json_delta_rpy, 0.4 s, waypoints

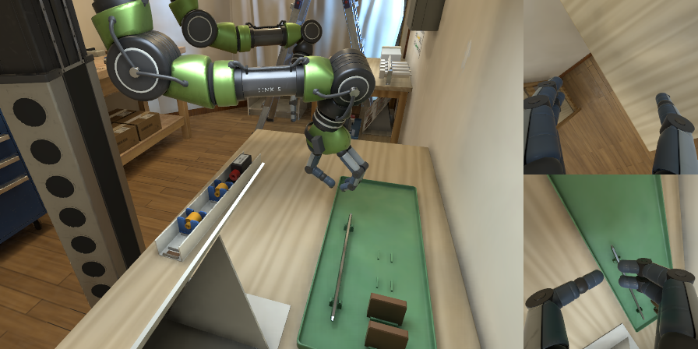R 525 -249 91, 27 -13 -95, 70 -65 29, 18, tips 0 -18 129, 12 17 131, -12 17 131. L 563 232 104, 29 -9 -95, -84 -49 -22, 126, tips 0 75 145, 12 -74 147, -12 -74 147. Base. Camera 324 -798 454, 6 86 -50, 100 -8 -2

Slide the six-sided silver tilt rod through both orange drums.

{"right": {"position": {"x": 25.2, "y": -15.0, "z": -10.2}, "rotation": {"roll": 0.3, "pitch": 7.1, "yaw": 16.1}, "grip": 0.13, "thumb": {"thumb_x": 0.0, "thumb_y": 0.1, "thumb_z": 0.8}, "index": {"index_x": 0.0, "index_y": -0.5, "index_z": -0.4}, "middle": {"middle_x": 0.0, "middle_y": -0.8, "middle_z": -0.3}}, "left": {"position": {"x": -0.2, "y": 0.0, "z": 0.1}}, "base": {"forward": 0.0, "left": 0.1, "turn_left": 0.0}}
